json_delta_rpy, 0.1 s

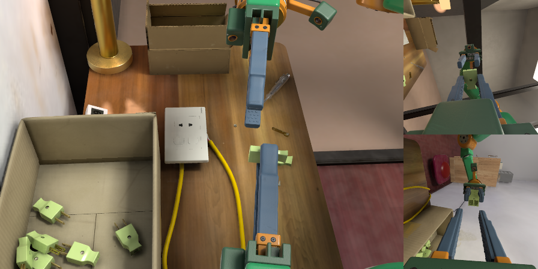R 338 -132 238, 16 96 -23, 4 23 97, 30. L 332 -59 228, -14 -97 19, 1 19 98, 25. Camera 423 257 642, -4 -66 -75, -100 5 1

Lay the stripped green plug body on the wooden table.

{"right": {"position": {"x": 0.1, "y": 0.4, "z": 0.5}}, "left": {"grip": 0.00}}
